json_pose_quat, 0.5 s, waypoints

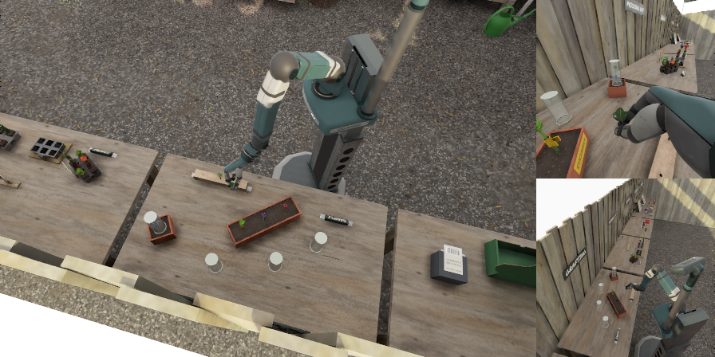R 572 276 160, 22 66 -72, 95 -31 0, 0, tips 15 39 124, 17 53 126, 6 44 66. Base. Camera 614 871 1376, -15 -43 -89, -96 28 2
{"arm": {"position": [0.572, 0.276, 0.160], "rotation": [0.219, -0.749, -0.546, -0.304], "gripper": 0.000, "thumb": [0.015, 0.039, 0.124], "index": [0.017, 0.053, 0.126], "middle": [0.006, 0.044, 0.066]}, "base": [0.000, 0.000, 0.000]}

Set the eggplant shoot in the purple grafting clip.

{"arm": {"position": [0.507, 0.372, 0.176], "rotation": [0.247, -0.692, -0.618, -0.280], "thumb": [0.017, 0.045, 0.123], "index": [0.018, 0.045, 0.123], "middle": [0.006, 0.045, 0.065]}}
